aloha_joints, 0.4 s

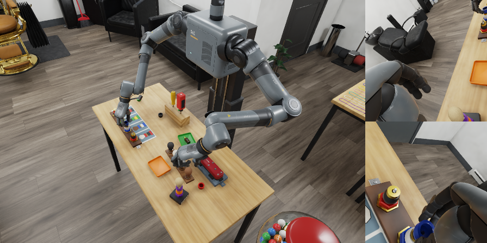R joints 22 55 -61 99 31 -35 34, 513 -203 87, -8 -2 -100, 89 46 -9, 23, tips 16 26 123, 25 65 125, 6 66 124, -14 43 56. L joints -13 60 7 119 77 -64 -24, 469 370 288, 0 0 -100, -76 65 0, 58, tips 17 -10 124, 27 -84 125, 6 -85 125, -13 -40 66. Torso joints 836. Base. Camera 813 811 1064, -42 -59 -69, -82 57 1
[-0.218, 1.054, 0.131, 2.082, 1.337, -1.125, -0.420, 0.61, 0.017, -0.010, 0.124, 0.027, -0.084, 0.125, 0.006, -0.085, 0.125, -0.013, -0.040, 0.066, 0.376, 0.963, -1.068, 1.722, 0.539, -0.617, 0.595, 0.24, 0.016, 0.026, 0.123, 0.025, 0.065, 0.125, 0.006, 0.066, 0.124, -0.014, 0.043, 0.056, 0.836, 0.000, 0.000, 0.000]

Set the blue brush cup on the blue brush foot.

[-0.216, 1.054, 0.128, 2.082, 1.335, -1.125, -0.418, 0.61, 0.017, -0.010, 0.124, 0.027, -0.084, 0.125, 0.006, -0.085, 0.125, -0.013, -0.040, 0.066, 0.166, 0.612, -0.809, 1.661, -0.016, -1.173, 1.385, 0.09, 0.024, 0.074, 0.097, 0.023, 0.037, 0.113, 0.006, 0.041, 0.111, -0.013, 0.043, 0.056, 0.837, 0.000, 0.000, 0.000]
